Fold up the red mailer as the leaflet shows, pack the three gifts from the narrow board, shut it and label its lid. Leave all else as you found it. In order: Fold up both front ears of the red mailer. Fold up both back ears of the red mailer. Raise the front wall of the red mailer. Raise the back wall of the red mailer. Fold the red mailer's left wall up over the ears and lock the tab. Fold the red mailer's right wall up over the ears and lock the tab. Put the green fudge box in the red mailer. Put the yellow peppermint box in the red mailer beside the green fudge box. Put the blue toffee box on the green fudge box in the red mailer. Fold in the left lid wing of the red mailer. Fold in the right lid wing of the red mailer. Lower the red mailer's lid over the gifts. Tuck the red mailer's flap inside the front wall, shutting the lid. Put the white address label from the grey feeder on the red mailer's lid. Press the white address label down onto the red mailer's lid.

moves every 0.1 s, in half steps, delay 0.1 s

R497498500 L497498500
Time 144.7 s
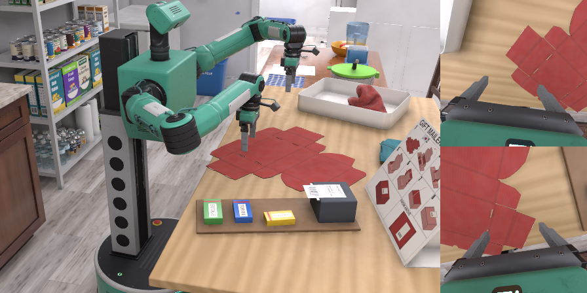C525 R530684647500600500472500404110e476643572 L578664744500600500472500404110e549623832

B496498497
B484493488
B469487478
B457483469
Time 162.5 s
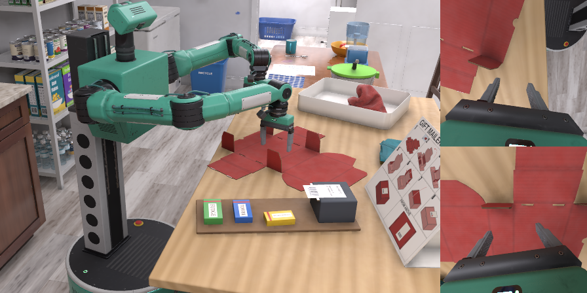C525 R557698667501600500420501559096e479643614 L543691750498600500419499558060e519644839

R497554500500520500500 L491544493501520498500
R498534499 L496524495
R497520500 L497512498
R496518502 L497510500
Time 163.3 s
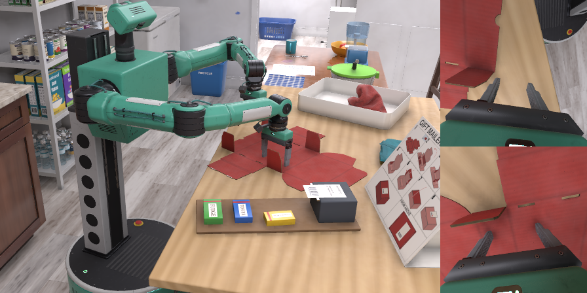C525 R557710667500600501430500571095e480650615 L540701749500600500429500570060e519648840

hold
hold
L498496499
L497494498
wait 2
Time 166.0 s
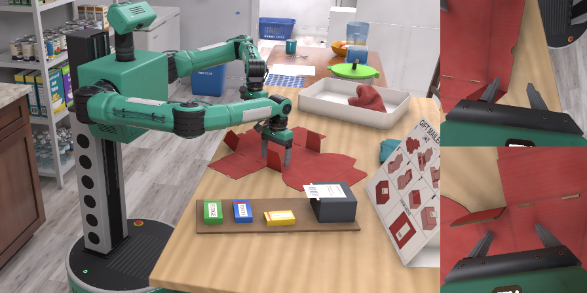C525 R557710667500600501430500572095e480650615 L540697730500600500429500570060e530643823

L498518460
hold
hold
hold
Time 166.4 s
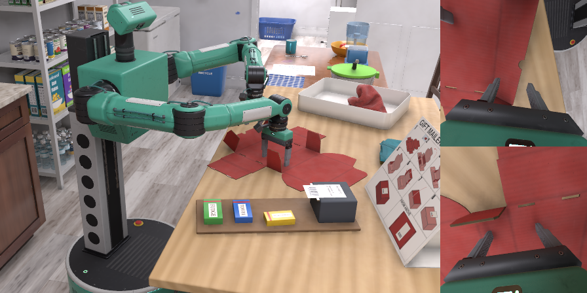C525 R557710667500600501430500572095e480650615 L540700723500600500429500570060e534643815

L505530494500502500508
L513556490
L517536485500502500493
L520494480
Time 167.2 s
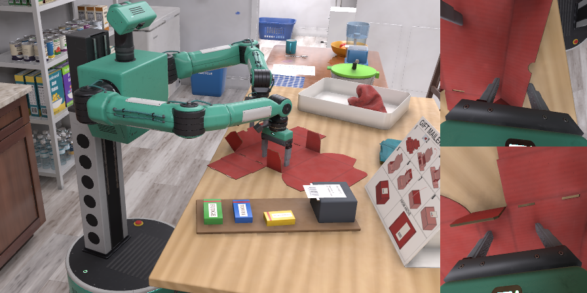C525 R557710667500600501430500572095e480650615 L545701718499600500430499571062e537644811

L528476471
L530482468e509486469
L531488466
L529494469498500499474
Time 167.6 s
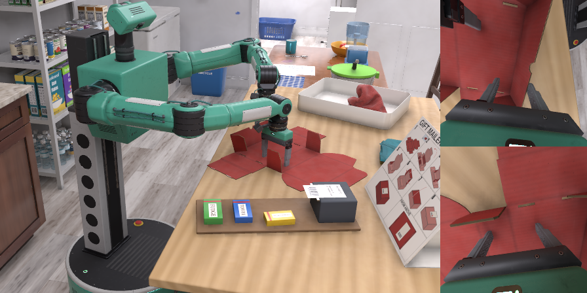C525 R557710667500600501430500572095e480650615 L551696713499600500430499571061e538642805

L509504489
L490514510498498499461
L478520521
L482526516498500499482
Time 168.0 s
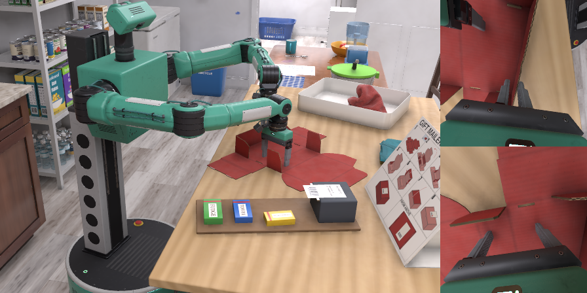C525 R557710667500600501430500572094e480650615 L551697713499600500429499571013e539641803

L487516510
hold
L494512501
L494516501
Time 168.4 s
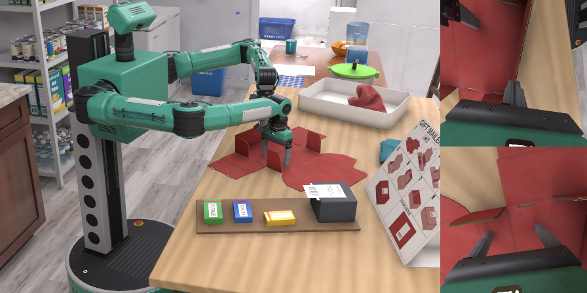C525 R557710667500600501430500572094e480650615 L550698714500600499430501571002e538642806

hold
hold
R500488490497500500500
R503458477497502500500
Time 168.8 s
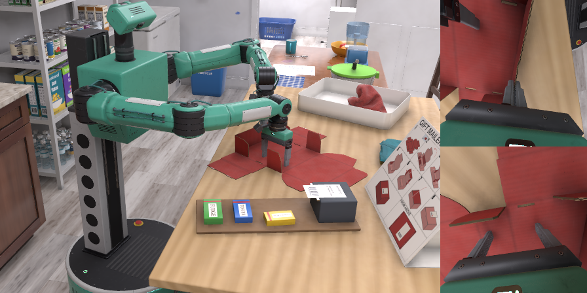C525 R557710667500600501430500572095e480650615 L549698714501600499430501571002e538643807

R508444453
R504454432 L496516502502498501500
R483474424500500500500
R460488434
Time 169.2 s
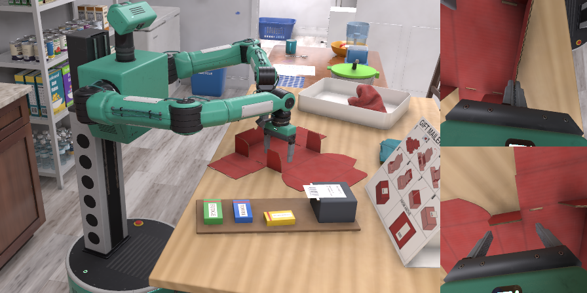C525 R558701657500600500431500572096e478646612 L549698714501600499430501571002e538643807

R459496468
R470496502
R484496518
R489492511
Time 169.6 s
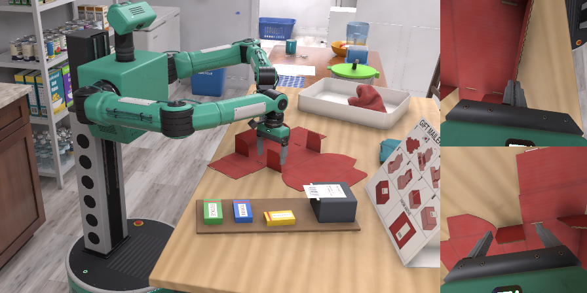C525 R551700652500600500431500572096e472645603 L549698714501600499430501571002e538643807

R491488508
R489484511500500500497
R482476519500500500497
R475470526502500501491
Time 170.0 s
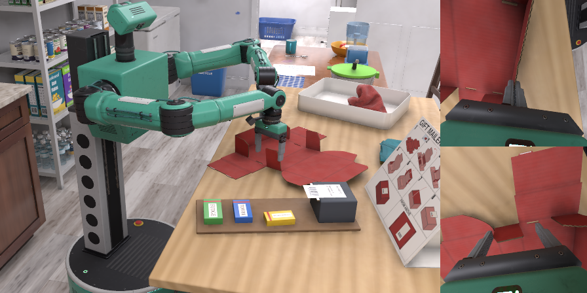C525 R549698654501600499431501572094e471643602 L550698714500600499430501571002e538643807

R468470531
R466476534502502501490
R465488539
R461500543502502504496
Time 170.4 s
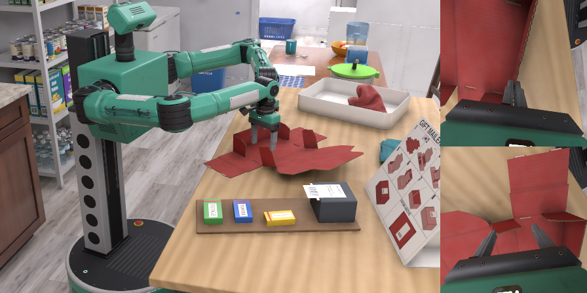C525 R544691659502600499432502573078e470639602 L549698714500600499431500572003e538643807

R461512543502502504500
R460524542504502505500
R463538537e503516500
R467546533e506520502
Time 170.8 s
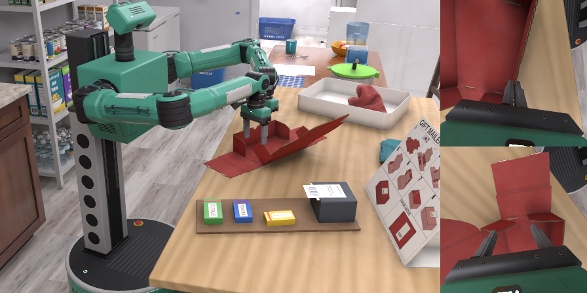C525 R536689668503600497433504574075e470637602 L549698715500600499431501572003e538643807

R478546518
hold
hold
hold
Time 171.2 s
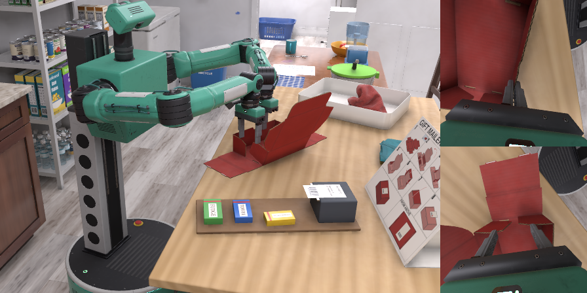C525 R533691672503600497433504574073e471637603 L549698715501600499431501572003e538643807

R498538496508500506495
R494540501508500506489
R491540505
R494538505505502506497
R494536505
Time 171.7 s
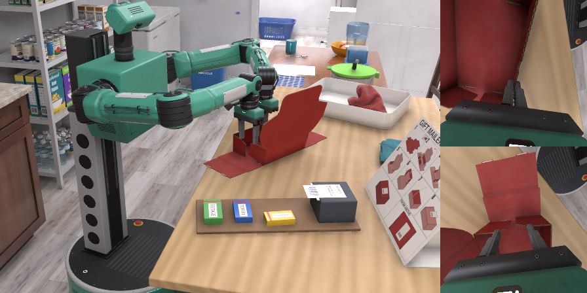C525 R531693674503600498433503574059e471638603 L549698715500600499431501572003e538643807

R489536507504500505497
R486538512
R485538513
R485538513
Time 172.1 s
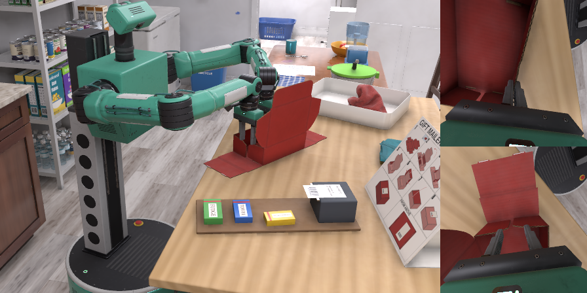C525 R531694674501600499434501575046e471638603 L549698714500600500431500572003e538642806

hold
hold
R487534513
R489530511
R489528511
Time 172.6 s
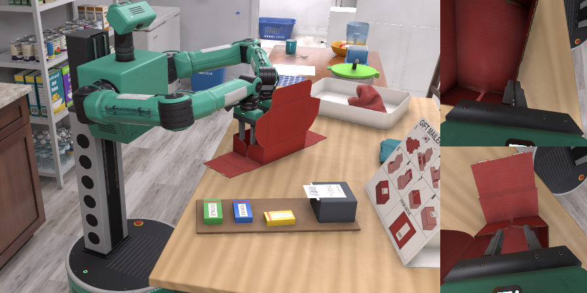C525 R531694674501600499434501575046e471639603 L549698714500600500431500572003e538643807

hold
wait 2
R489530511
R487528513
hold
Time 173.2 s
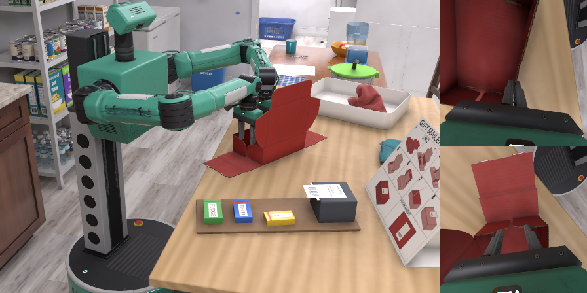C525 R530694675501600499434501575047e471638603 L549698714500600500431500572003e538642807

R490528510
hold
hold
L498516499500496500520
hold
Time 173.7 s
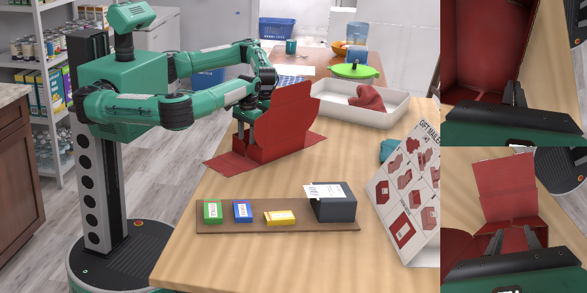C525 R530694675501600499434501575047e471638603 L549699715500600500431500572003e538642807

L498506499
hold
L502474501500498500505
L508438503500492500500
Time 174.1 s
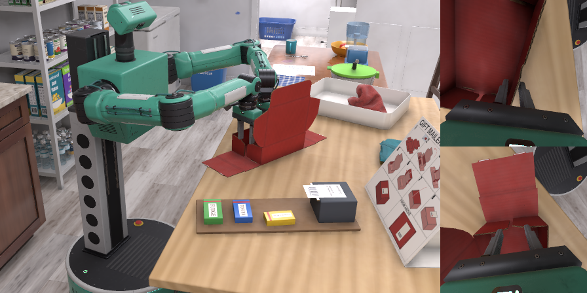C525 R530694676500600500433500575048e471638603 L549701714500600500429500571023e538643806

L519426508500482500500e494466501
L533448513500472500500
L542474515500466500500
L543490516500462500500
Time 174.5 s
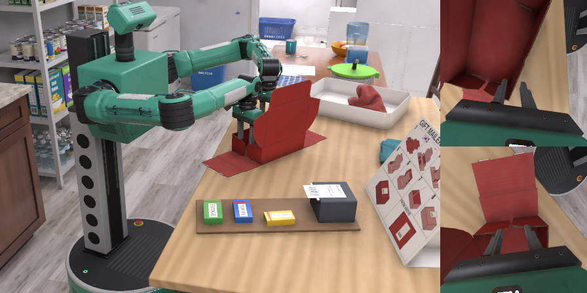C525 R530694676500600500433500575048e471638603 L553689716500600500422500562028e537638807

L543496516500462500500
L543498516500462500500
L543498516500462500500
L543498516501462498500
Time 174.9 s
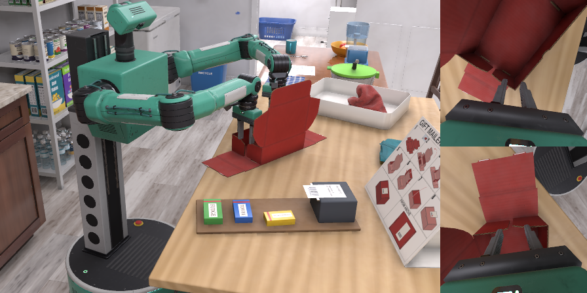C525 R530694676500600500433500575048e471638603 L563687719499600500408500538028e537638808

L545498517501462498500e501494496
L546498516500462500500
L546498516500464500500
L548502517500464500500
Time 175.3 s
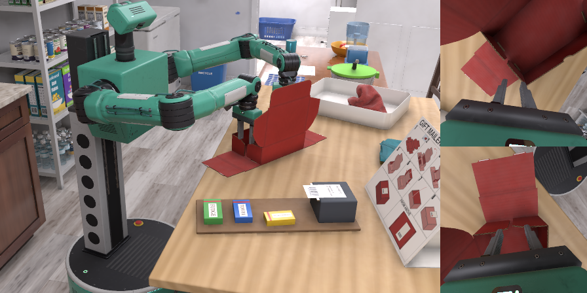C525 R530694676500600500433500575048e471638603 L572687722500600500401500511028e537637808

L551504519501462498500
L554508522501462498500
L558510523498462499500
L563514524498462499500e505506486
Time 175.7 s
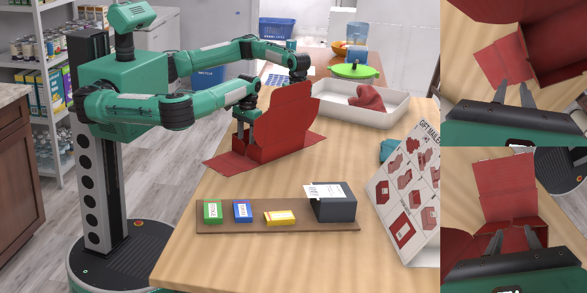C525 R530694676500600500433500575048e471638603 L583688726500600500401500484028e537638807

L566516526500462500500e506506482
L566518526501464498500e508506476
L568526527501464498500e510512475
L569538528501464498500e511518470
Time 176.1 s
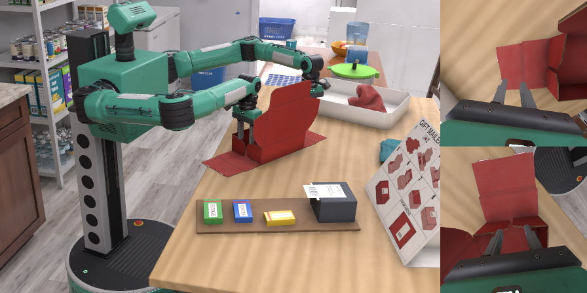C525 R530694676500600500433500575048e471638603 L597691732500600500410499457028e538640804

L563558529500466500500
L553580529498474499500
L536576523500484497500
L516550512
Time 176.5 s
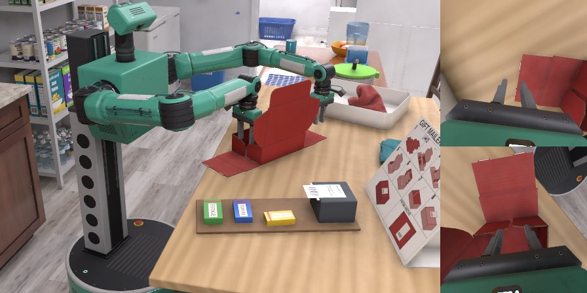C525 R530694676500600500433500575048e471639603 L610703738499600499422499437028e540645799

L502526501
L498520499
L498516499
L498508499
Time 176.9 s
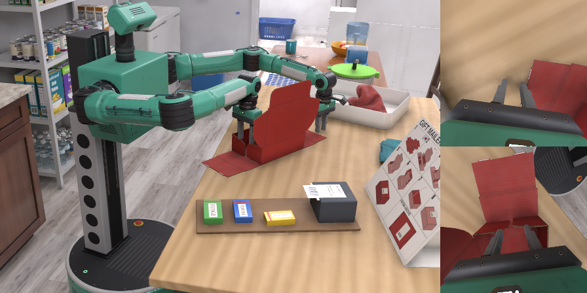C525 R530694676500600500433500574048e471639603 L613711739500600500424500435028e541649799

hold
hold
L493502499
L488500499
L484502495
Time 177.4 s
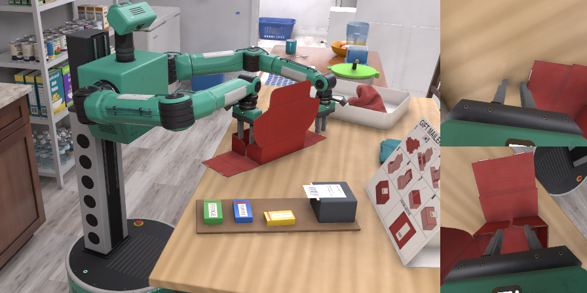C525 R530694676500600500433500574048e471639603 L612712739500600500424500435028e541650799

L483500489e498492499
L487498490e502494494
L489494491500502503503
L491490493
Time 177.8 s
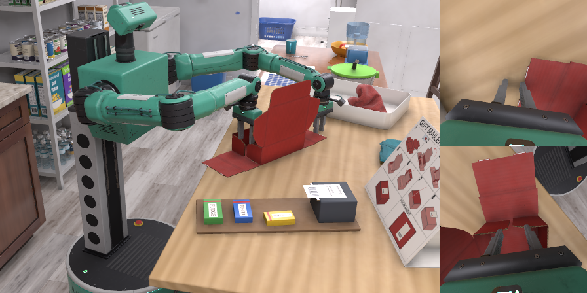C525 R530694676500600500433500574048e471639603 L610712739501600500424501435026e540648801

L495488494
L500492497
L505500504
L505508504
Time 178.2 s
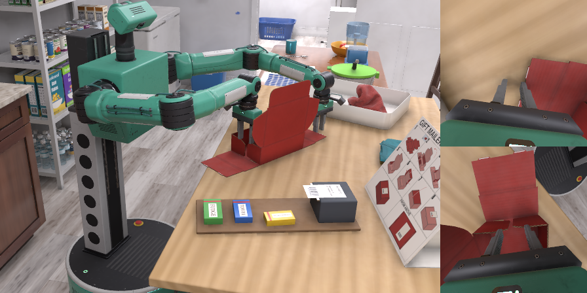C525 R530694676500600500433500574048e471638603 L610710739500600500424500435029e540648800

L502510501
L492506494
L487500490
L489498491
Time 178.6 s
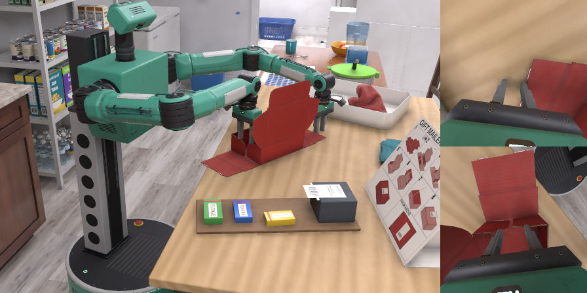C525 R530694676500600500433500574048e471638603 L610712739500600500423500436030e541649800

L493490492500500500500
L492476491
L489464489
L485460486
